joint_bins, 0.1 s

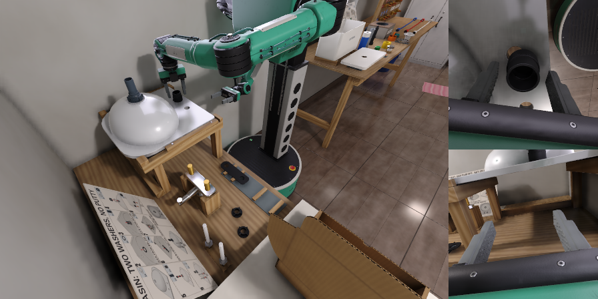R joints -52 3 -18 115 12 36 -23, 278 -134 149, 99 9 12, 9 -100 -1, 76. L joints 84 -4 -96 84 85 -84 -20, 499 -161 263, 0 0 -100, -95 31 0, 62. Torso joints 701. Base. Camera 879 667 751, -43 -56 -70, -76 65 -5

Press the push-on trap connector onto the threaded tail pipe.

128 128 128 128 128 128 128 176 128 128 128 128 128 128 128 144 128 128 128 128
